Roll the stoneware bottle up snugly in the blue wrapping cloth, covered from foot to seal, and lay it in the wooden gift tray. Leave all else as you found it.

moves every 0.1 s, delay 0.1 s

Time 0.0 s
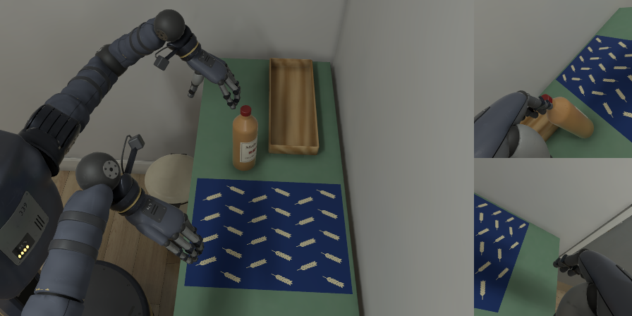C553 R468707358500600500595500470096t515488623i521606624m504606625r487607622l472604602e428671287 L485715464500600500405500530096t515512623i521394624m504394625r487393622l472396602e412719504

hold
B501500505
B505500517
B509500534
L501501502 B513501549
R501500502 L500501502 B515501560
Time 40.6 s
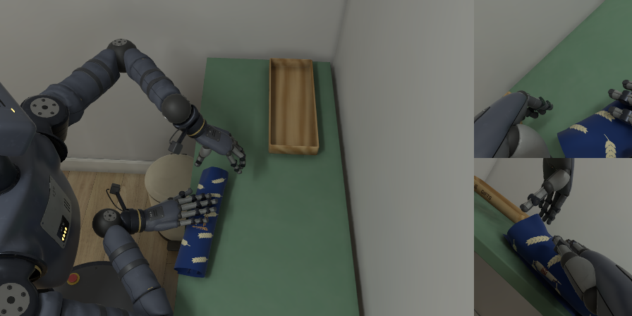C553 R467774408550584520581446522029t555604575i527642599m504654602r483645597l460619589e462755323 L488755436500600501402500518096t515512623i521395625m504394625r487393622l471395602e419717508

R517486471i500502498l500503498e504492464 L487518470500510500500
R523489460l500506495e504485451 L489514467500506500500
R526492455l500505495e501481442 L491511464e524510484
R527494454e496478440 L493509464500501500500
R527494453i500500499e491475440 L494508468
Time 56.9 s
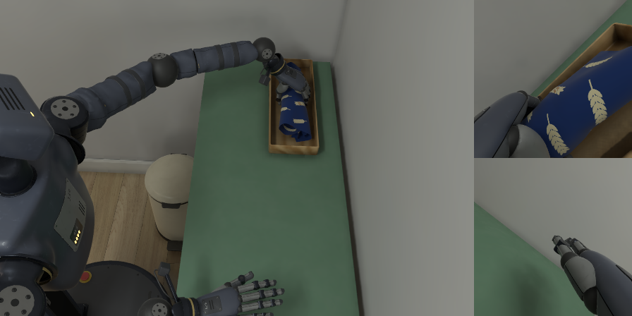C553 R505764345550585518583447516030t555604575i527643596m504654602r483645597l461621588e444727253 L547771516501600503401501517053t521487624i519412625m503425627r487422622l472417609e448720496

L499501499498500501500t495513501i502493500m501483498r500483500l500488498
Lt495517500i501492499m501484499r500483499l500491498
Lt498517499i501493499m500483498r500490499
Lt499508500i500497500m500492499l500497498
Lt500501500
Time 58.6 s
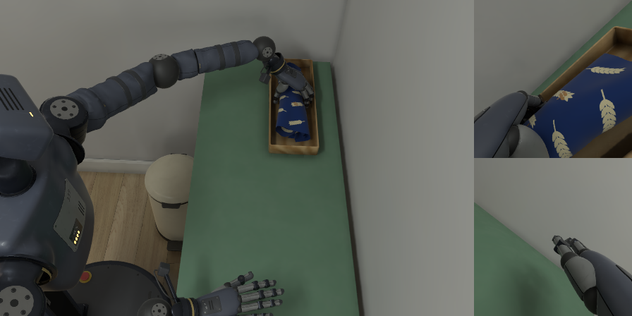C553 R505764345550585518583447516030t555604575i527643596m504654602r483645597l460621588e444727253 L546771516501600500401501517086t515504624i521403625m504403625r487402622l473405607e449720495

L500474500
L498468499
L496465498
L490465495
L482467490
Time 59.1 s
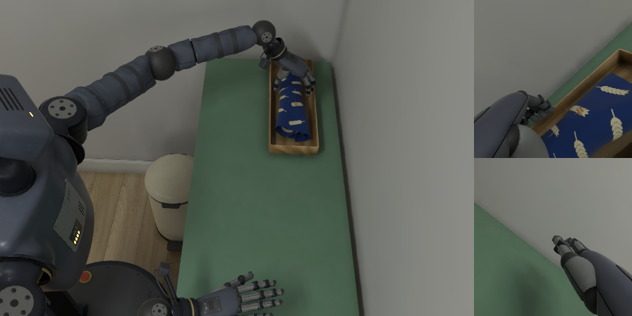C553 R505764345550585518583447516030t555604575i527643596m504654602r483645597l461620588e444727253 L545755515501600500401501517086t515504624i521403625m504403625r487402622l473405607e447715498

L473469486
L467472482
L468477482e467489518
L474482485e474491512
L482487490
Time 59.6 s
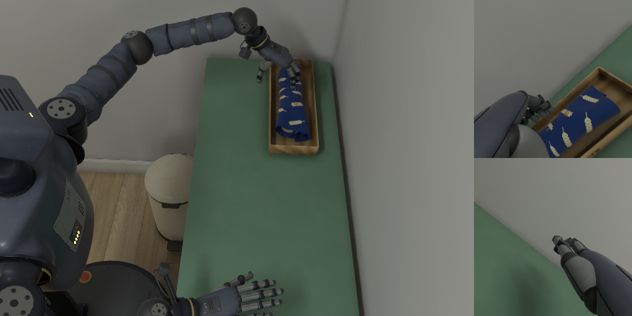C553 R505764345550585518583447516030t555604575i527643596m504654602r483645597l461620588e444728253 L530740507501600501401501517086t515504624i521403625m504403625r487402622l473405607e431710508

L489492494
L495497497
hold
L500500500
hold
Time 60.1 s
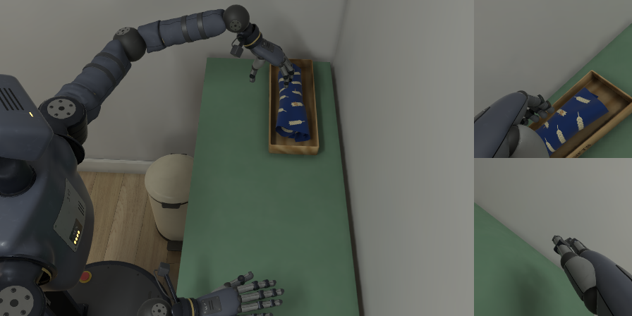C553 R505764345550585518583447516030t555604575i527643596m504654602r483645597l461621588e444727253 L526737505501600500401501517086t515504624i521403625m504403625r487402622l473405607e425709510

hold
hold
hold
hold
hold
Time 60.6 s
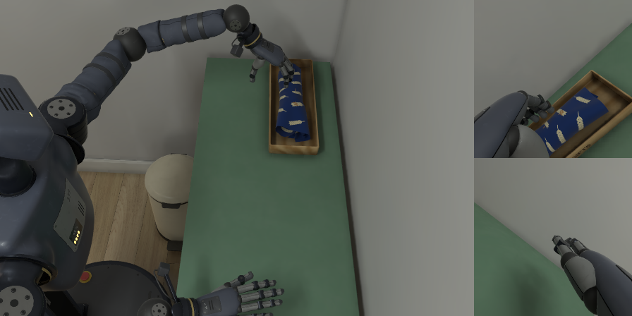C553 R505763345550585518583447516030t555604575i527643596m504654602r483645597l461621588e444727253 L526737505501600500401501517086t515504624i521403625m504403625r487402622l473405607e425709510

hold
hold
hold
hold
hold
hold
Rl500499501
Rl499502497
hold
hold
hold
hold
Rl500502497
done
